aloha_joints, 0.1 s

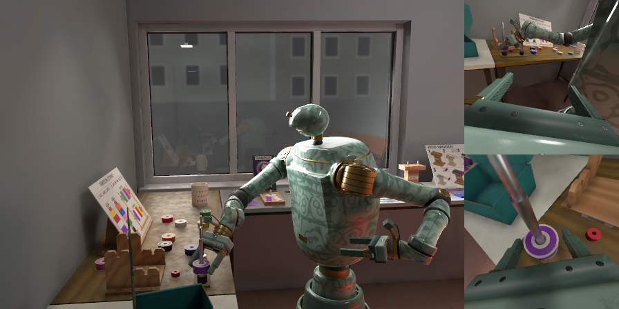R joints 67 3 -74 80 36 -67 -113, 612 118 878, 68 41 -61, 51 -86 0, 79. L joints -66 5 50 136 164 -93 103, 148 285 943, 62 -77 -15, -78 -63 -4, 110. Torso joints 275. Base. Camera 875 1218 1419, -32 -94 -14, -94 33 -2
[-1.156, 0.091, 0.880, 2.382, 2.855, -1.618, 1.794, 1.00, 1.171, 0.050, -1.287, 1.396, 0.634, -1.172, -1.975, 0.72, 0.275, 0.000, 0.000, 0.000]

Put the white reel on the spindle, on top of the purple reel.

[-1.156, 0.091, 0.880, 2.383, 2.855, -1.617, 1.794, 1.00, 1.169, 0.056, -1.284, 1.417, 0.637, -1.194, -1.962, 0.72, 0.275, 0.000, 0.000, 0.000]
